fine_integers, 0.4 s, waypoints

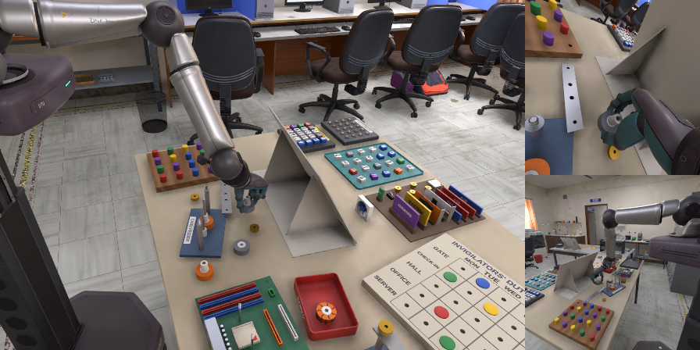R 577 117 53, 0 0 -100, 53 84 0, 37, tips 15 20 125, 24 72 125, 6 71 125, -10 42 56, -22 41 51. Camera 604 -729 749, 1 82 -57, 100 1 4
57660,11724,5338,8748,30172,8,3657,1531,2028,12455,2408,7228,12545,630,7141,12507,-1033,4181,5635,-2157,4075,5147

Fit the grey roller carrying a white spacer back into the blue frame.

57317,11346,9857,9969,29799,-17,2153,1626,3446,12210,2324,6613,12440,611,6404,12300,-1062,4204,5581,-2160,4178,5043
